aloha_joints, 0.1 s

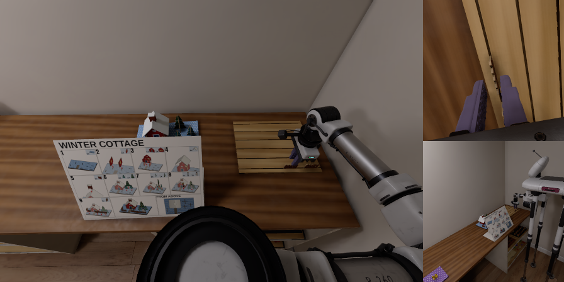R joints 95 87 -97 107 -95 85 -79, 601 -318 78, 0 0 -100, 100 2 0, 18. Torso joints 682. Base. Head 0 53. Camera 244 0 666, 61 0 -80, 0 -100 0
[1.655, 1.515, -1.688, 1.864, -1.657, 1.479, -1.370, 0.16, 0.682, 0.000, 0.000, 0.000, -0.001, 0.920]

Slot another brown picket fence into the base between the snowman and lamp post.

[1.657, 1.511, -1.697, 1.852, -1.666, 1.471, -1.382, 0.16, 0.682, 0.000, 0.000, 0.000, -0.001, 0.919]
